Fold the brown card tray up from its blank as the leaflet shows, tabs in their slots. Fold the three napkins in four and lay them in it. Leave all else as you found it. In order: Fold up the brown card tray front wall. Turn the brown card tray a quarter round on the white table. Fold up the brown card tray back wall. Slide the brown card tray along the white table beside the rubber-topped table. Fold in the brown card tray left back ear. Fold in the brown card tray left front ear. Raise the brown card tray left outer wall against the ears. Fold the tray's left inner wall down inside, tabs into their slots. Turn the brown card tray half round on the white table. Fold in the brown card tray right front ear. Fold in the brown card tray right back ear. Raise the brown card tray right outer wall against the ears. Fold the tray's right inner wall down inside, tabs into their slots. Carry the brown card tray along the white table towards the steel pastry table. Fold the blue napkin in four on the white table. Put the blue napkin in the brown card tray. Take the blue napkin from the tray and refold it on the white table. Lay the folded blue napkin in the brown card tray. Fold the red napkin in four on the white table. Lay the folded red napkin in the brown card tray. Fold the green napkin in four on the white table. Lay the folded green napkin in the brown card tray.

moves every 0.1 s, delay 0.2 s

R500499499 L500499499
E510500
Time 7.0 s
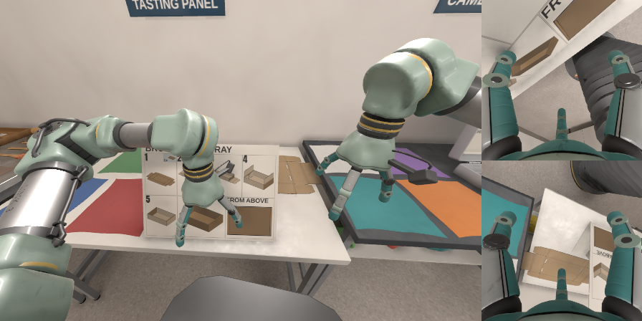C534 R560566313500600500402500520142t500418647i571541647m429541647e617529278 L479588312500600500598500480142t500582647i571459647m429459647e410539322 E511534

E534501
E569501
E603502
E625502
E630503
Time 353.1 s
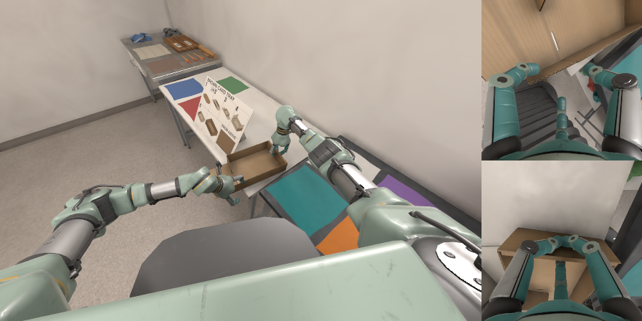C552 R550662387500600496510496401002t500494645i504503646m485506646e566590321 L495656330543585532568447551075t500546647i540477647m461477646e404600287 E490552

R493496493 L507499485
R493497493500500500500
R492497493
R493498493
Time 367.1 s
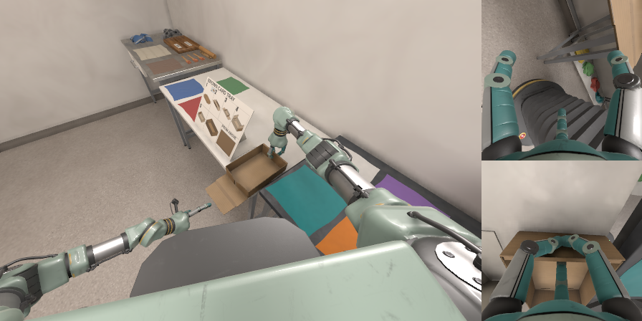C552 R546662386498600495521495402002t500495645i505503646m485508645e565592322 L453687311556571544555429544142t500582647i571459647m429459647e377606245 E490552

L513509510
L512504510
L513501509
L510499508
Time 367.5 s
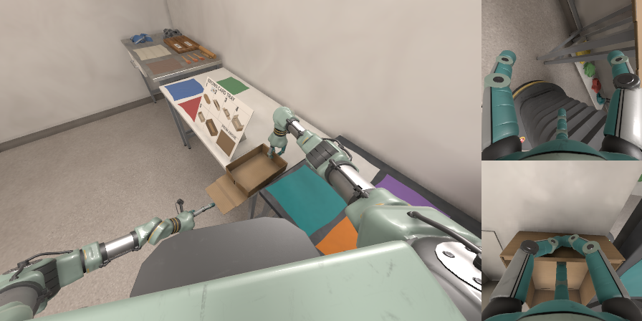C552 R546662386498600495521495402002t500495645i505503646m485508645e565591322 L457692314556571544555429544142t500582647i571459647m429459647e382610248 E490552

hold
hold
hold
L502491501
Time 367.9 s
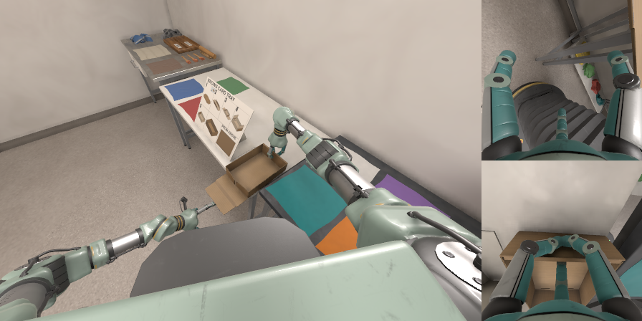C552 R546662386498600495521495402002t500495645i505503646m485508645e565592322 L459692316555571544555429544142t500582647i571459647m429459647e385612250 E490552

L504484503
L506477504
L507476505
L508476505
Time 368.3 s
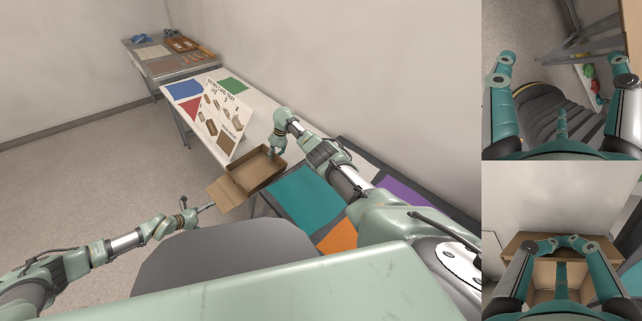C552 R546662386498600495521495402002t500495645i505503646m485508645e565592322 L460691316555571544555429544142t500582647i571459647m429459647e384611250 E490552

L508478505
L508479506
L509479507
L510479507t500501499
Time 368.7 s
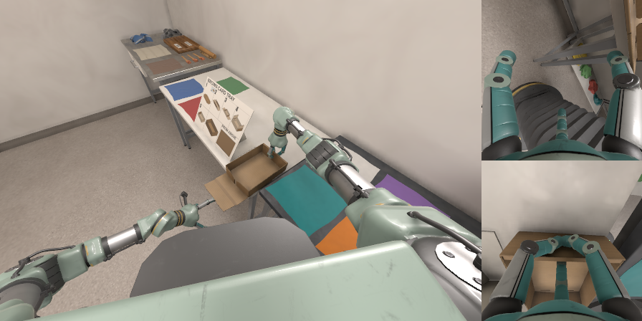C552 R546662386498600495521495402002t500495645i504503646m485508645e565591322 L462683318555571544555429544142t500582647i571459647m429459647e383610250 E490552

L511479508e500495512
L512480508
L512481509
L509486506
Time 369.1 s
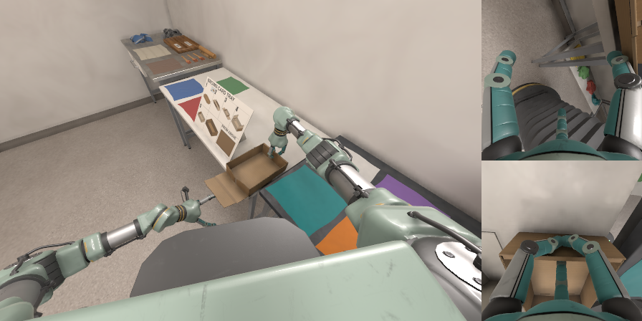C552 R546662386498600495521495402002t500495645i505503646m486507645e565591322 L465676320555571544555429544142t500581647i571459647m429459647e382609251 E490552

hold
hold
hold
Lt500502499
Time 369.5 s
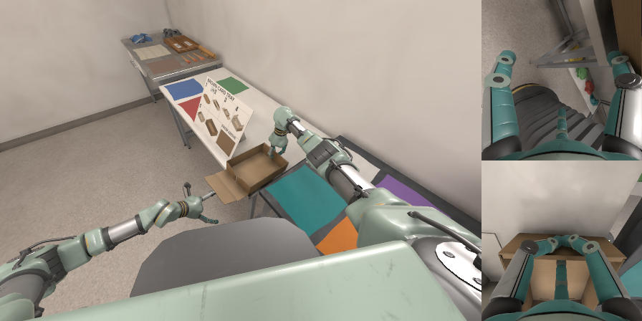C552 R546662386498600495521495402002t500494645i505503646m486507645e565591322 L467672322555571544555429544142t500581647i571459647m429459647e383608254 E490552

hold
R497509494
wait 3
R499502497t500522485i472484474m531483478 Lt500501500
R498505495t500508493i487493488m518491490
Rt500491500i506504499m502500500
R497505495t500486502i513508501m496504502 Lt500501500
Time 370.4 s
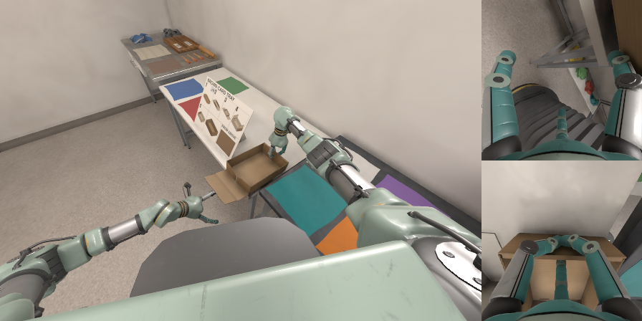C552 R547662386498600495521495402002t500494645i505502646m486507645e565591322 L467672322555571544556429544142t500582646i571459647m429459647e383608254 E490552

R498501496t500485502m496505502
R499493498t500488502i510508502
R501483498502502499500t500495501i504503501
R502477498503504499500t500501500m499500500 Lt500499500
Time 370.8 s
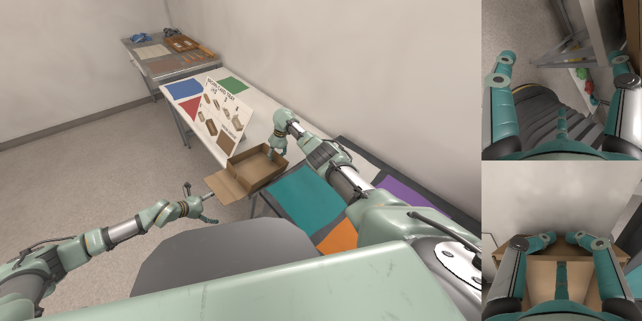C552 R546664385499600494521495402023t500479646i516509646m482510646e565592320 L467672321555571544555429544142t500583646i571459647m429459647e383608253 E490552

R501473497504506499500m500499500
R498472495504506499500t500505500i496498500m504498500
R492475491503505499500t500506500i495497500m505497500
R487480486
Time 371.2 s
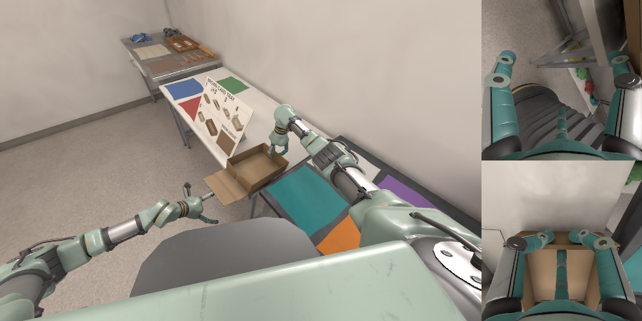C552 R546657385500600498517498401027t500478647i518511647m481511647e569593319 L467672321555571544555429544142t500582647i571459647m429459647e383608253 E490552

R481488481t500506500i495497500m505497500
R477494477t500505498i494497497m505497497
R474499474t500513494i484491491m516491491
R472502474t500505500i496498500m504498500
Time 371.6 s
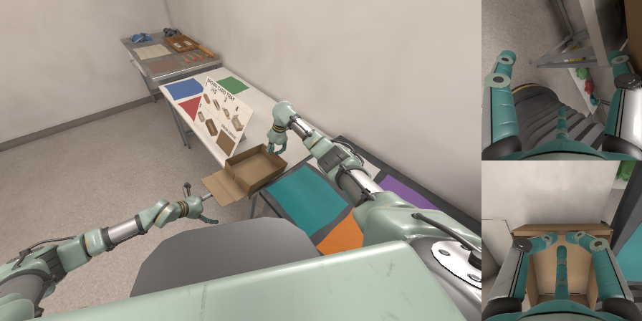C552 R542651381501600500514500401014t500485647i513507647m487508647e573594318 L467672321555571544555429544142t500582646i571459647m429459647e383608253 E490552

R473506474t500501502m499500503
R474510476t500500502i501501503m499501503
R479515481t500504501i497499501m502499501
R485520486t500505500i496498500m504498500
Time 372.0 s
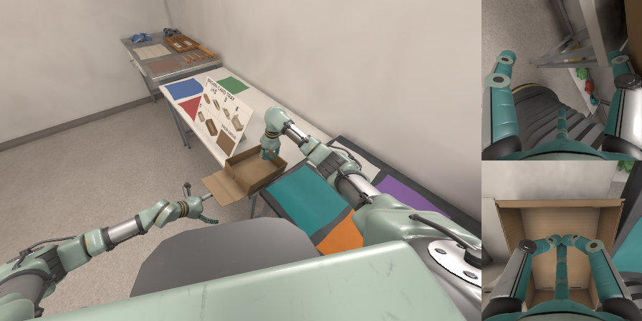C552 R533652373500600500514500401003t500490646i508505646m491505646e574597315 L467672321555571544555429544142t500582646i571459647m429459647e383608253 E490552

R491523491t500505500i496497500m504498500
R495524494t500505498i494496497m506497497
R498518496t500506497m506496496
Ri493496496m506496496
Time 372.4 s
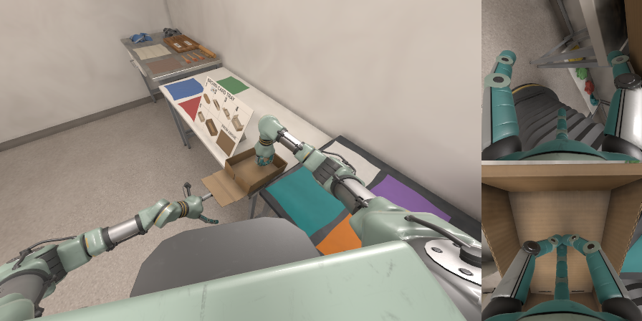C552 R528659368501600499514499401000t500493648i507504648m493505648e571601313 L467672322555571544555429544142t500582646i571459647m429459647e383608253 E490552

Rm506496497
hold
hold
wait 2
R501500500
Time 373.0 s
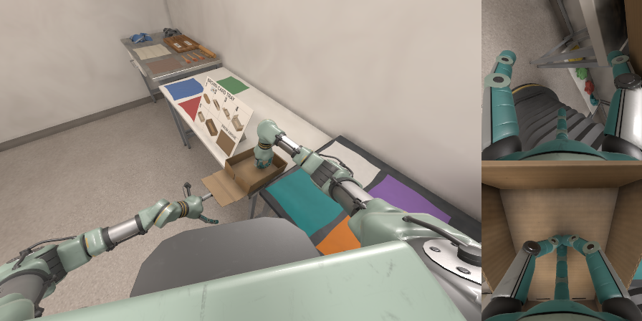C552 R527663368500600499514499401000t500494647i506504648m493504647e570603312 L467672321555571544555429544142t500582646i571459647m429459647e383608253 E490552

Ri494496497
hold
R501499499
Rm506497497
Rt500504498
hold
R501500499t500504497
R501502499i494497496
R501504499
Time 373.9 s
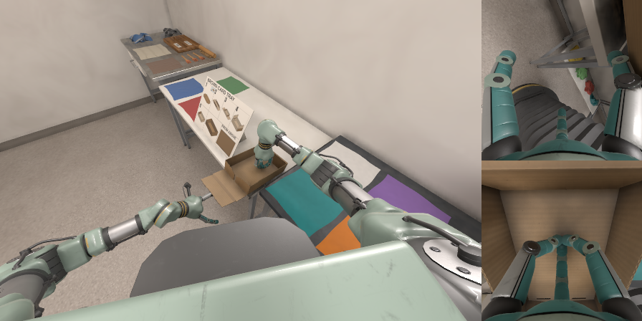C552 R527663368500600499514499401000t500493647i506504648m493504647e570603312 L467672322555571544555429544142t500582646i571459647m429459647e383608253 E490552

R501505499
R501506500m505497497
R501507500i495497497
R501507500 Lt500501500
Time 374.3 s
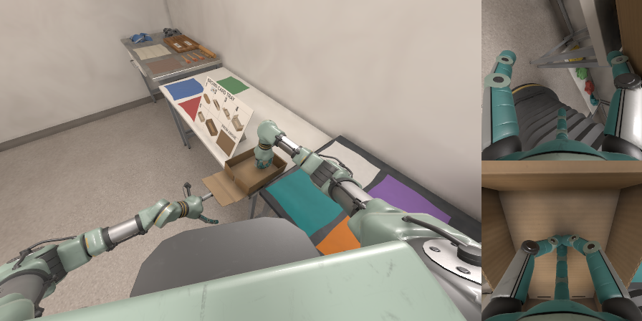C552 R528664369500600499514499401000t500493647i506504647m494504647e570604312 L467672322555571544555429544142t500581647i571459647m429459647e383608254 E490552

R501508499
R501508499
R501508499501500500500 Lt500503499
R501508499t500509496i489494494m510494494
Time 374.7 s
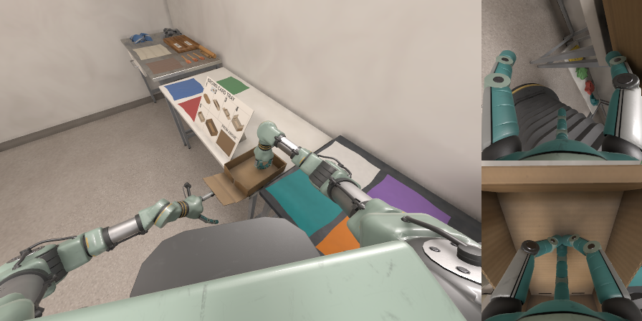C552 R528666369500600499514499401000t500493647i506504647m494504646e569604312 L467672322555571544556430544142t500580648i571459647m429459647e383608254 E490552

R502508499t500519488i477486482m522487483 Lt500504498
R501507500t500528480i467480469m532481470 Lt500505498
R501505499t500528480i467480468m533481469
R501499499i468480469 Lt500505498
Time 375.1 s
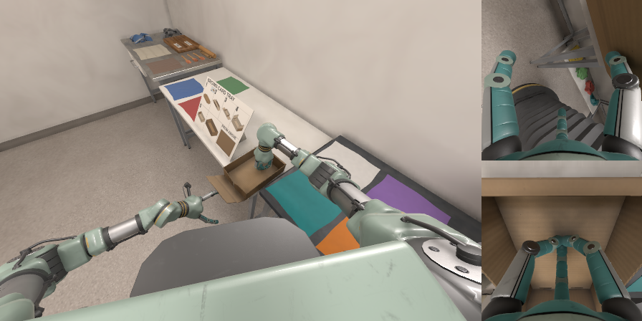C552 R528668369500600500514500401000t500495646i505504646m494504646e569605312 L467672322555571544556430544142t500580647i571459647m429459647e383608254 E490552

Ri467480469
hold
hold
R500499498
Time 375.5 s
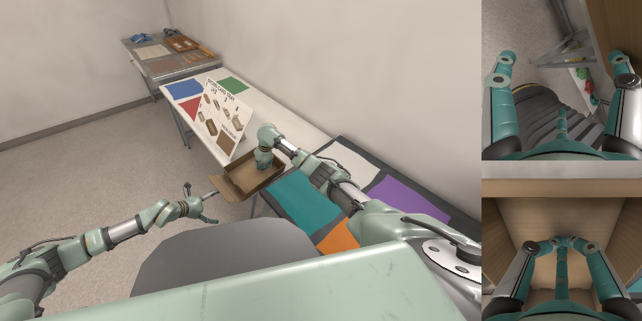C552 R528668369500600500514500401000t500495646i505504646m495504646e569605312 L467672322555571544555429544142t500583646i571459647m429459647e383608254 E490552

hold
R500500498
R500503498
R500506498 Lt500501499
R500508498
R500508498
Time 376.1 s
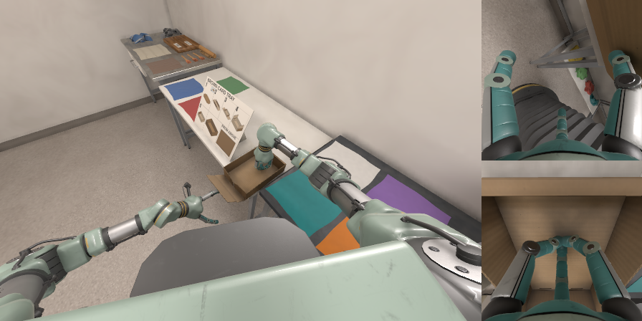C552 R528668369500600500514500401000t500495646i504504646m495504646e569605311 L467672322555571544555429544142t500583646i571459647m429459647e383608253 E490552

R500509498
hold
R500510498 Lt500502500
hold
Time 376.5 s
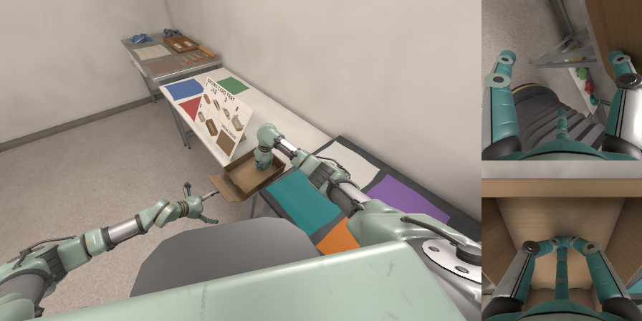C552 R528668370500600501514501401000t500495646i504504646m495504646e568605312 L467672322555571544555429544142t500582646i571459647m429459647e383608255 E490552

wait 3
Lt500497500i496502500m504502500
L502498502t500491503i488507504m512506504
L503496503t500480505i473515506m527515506
L504494504t500469504i459524503m541524503
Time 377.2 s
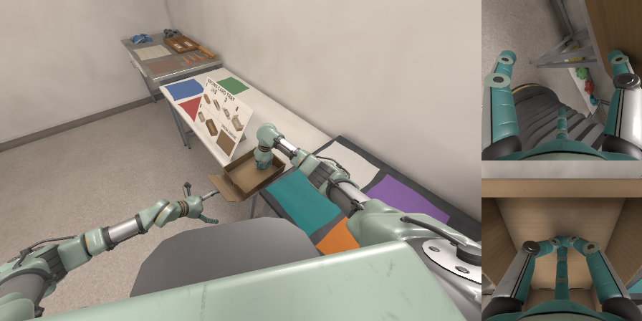C552 R528668371501600501514501401000t500496646i504504646m495504646e568605313 L467672323555571544555429544142t500581647i570459647m430460647e383608255 E490552

L504494504t500473502i464521500m536521500
L504494504t500486498i481511497m519511497
L504494504t500532493i534480495m466480495
L504494504t500542491i540477496m460477496
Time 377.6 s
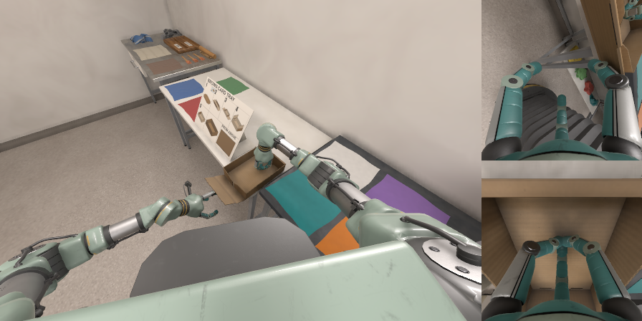C552 R528668371501600501514501401000t500496646i504504646m495504646e568605313 L468670323556571544555429544068t500550652i533481652m467481652e383608256 E490552

L504493505t500540488
L505493505t500523490
L505493505t500509494i500500498m500500498
R500509498 L505493504t500500498
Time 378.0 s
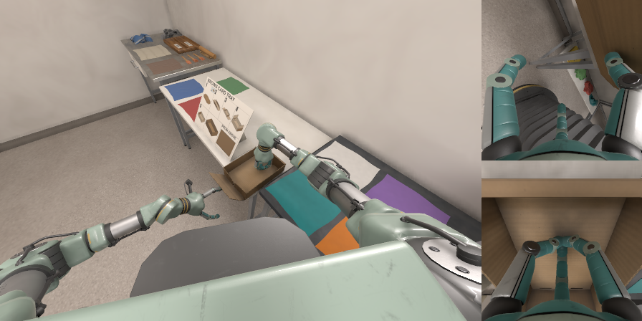C552 R528668370501600501514501401000t500496646i504504646m495504646e568605313 L469669325555571544555429544136t500583645i563464649m437464648e384608257 E490552

L505493504t500495501
L505494504t500493503
L505494503t500491503
L505494503t500491503
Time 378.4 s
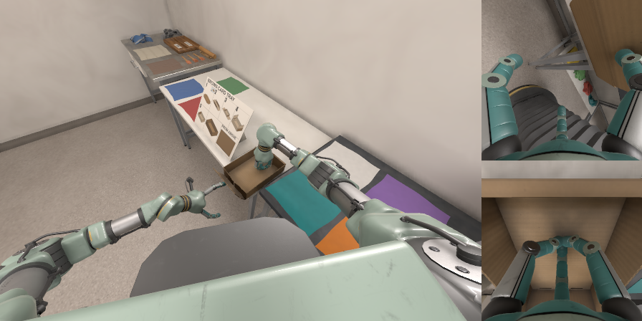C552 R528668370501600501514501401000t500496646i504504646m495504646e568605313 L470667326556571544555429544139t500588640i563464647m437464646e384607259 E490552

L505494503t500492503
L505494504t500494503
L505494504t500496502
L505494504
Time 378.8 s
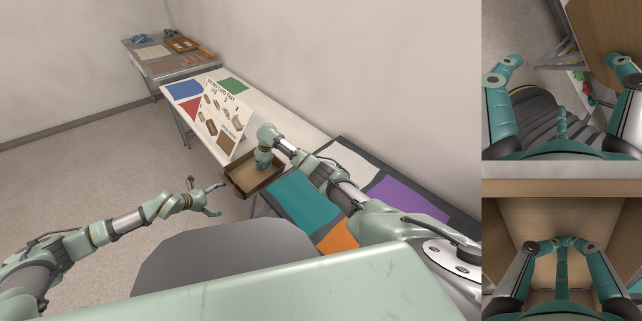C552 R528668370501600501514501401000t500496646i504504646m495504646e568605313 L472665327556571544555429544131t500576645i563464647m437464646e385607260 E490552

L505494504t500499500i498501500m503502500
L505494504t500497500i496502500m504502500
L505494504t500501500i498501500m503502501
L505494504t500492501i486508502m515508502
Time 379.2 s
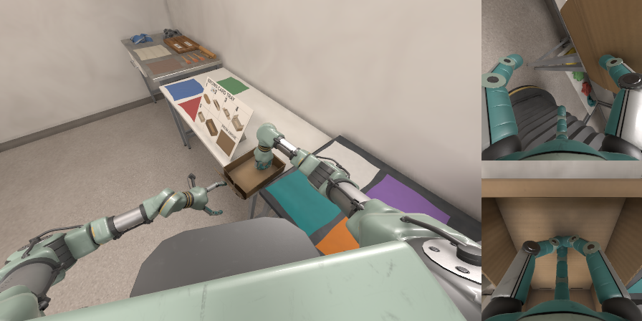C552 R528668370501600501514501401000t500496646i504504646m495504646e568605313 L473663328556571544555429544127t500570647i562464647m438464646e385607261 E490552

L505494504t500480501i472516501m529517501
L505494504t500474500i465521498m535520497
L506495504t500510498i510494498m489494498
L506495504t500523498
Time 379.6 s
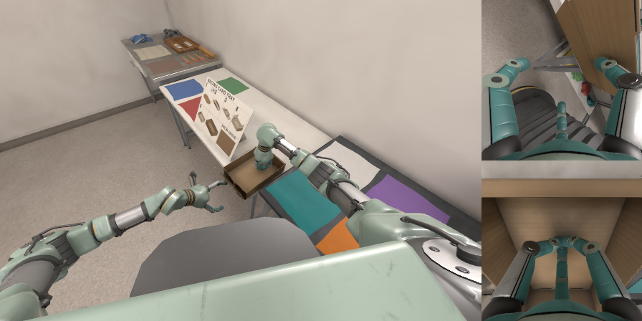C552 R528668370501600501514501401000t500496646i504504646m495504646e568605313 L474661329555571544555429544097t500559648i549472648m452472648e386607263 E490552

L505494504t500528497
L505494504t500519496
L505494503
L506494503t500494500i499500500m501500500
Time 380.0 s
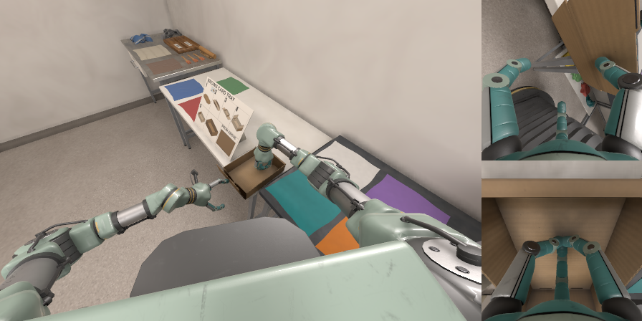C552 R528668370501600501514501401000t500496646i504504646m495504646e568605313 L476660330555571544555429544114t500568647i555468647m445468647e387607264 E490552

L506494504t500483502i493504501m508504501
L506495504t500474502i482511501m519511501
L506496505t500470499i469518498m531518498
L505496504t500471497i465520494m534520494
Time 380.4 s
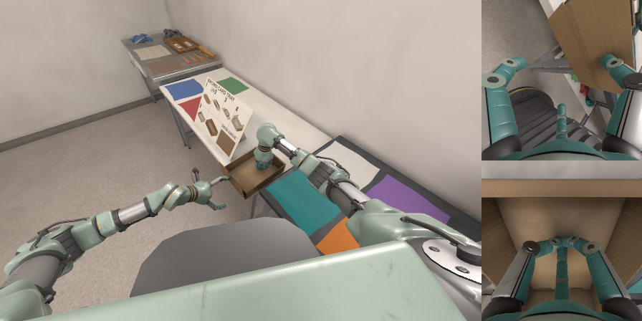C552 R528668370501600501514501401000t500496646i504504646m495504646e568605313 L478658331556571544555429544116t500568646i556467647m444467647e388607266 E490552

L505496504t500515500i513493499m486492499
L505496504t500530501
L506495504t500535499
L506495505t500522497
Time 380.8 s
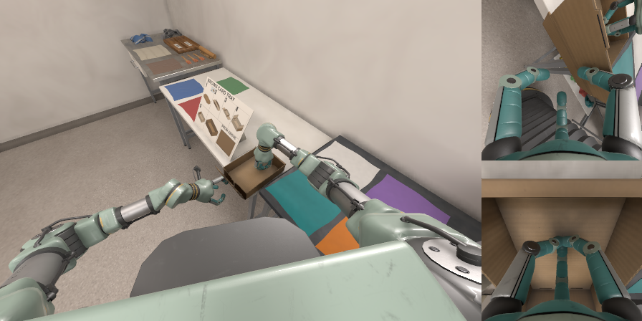C552 R528668370501600501514501401000t500496646i504504646m495504646e568605313 L479657332556571544555429544047t500536645i526485645m475485644e389606267 E490552

L506495505t500509498i501499500m499499500
L506496505t500502499m501501500
L506496505t500496500i498501500
L506496504t500495501
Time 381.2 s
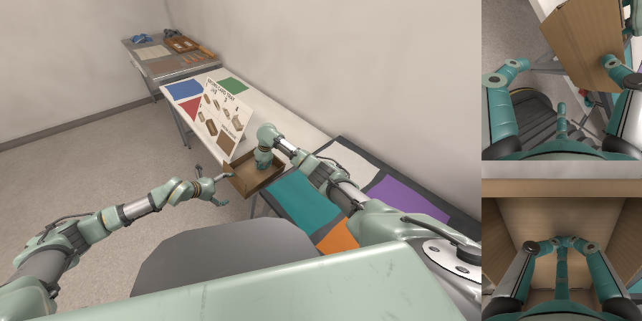C552 R528668370501600501514501401000t500496646i504504646m495504646e568605313 L481655334556571544555429544115t500573645i554469647m446469647e390606269 E490552

L506497504t500493501
L506497505t500493501
L507497505t500493501
L507497505t500495500
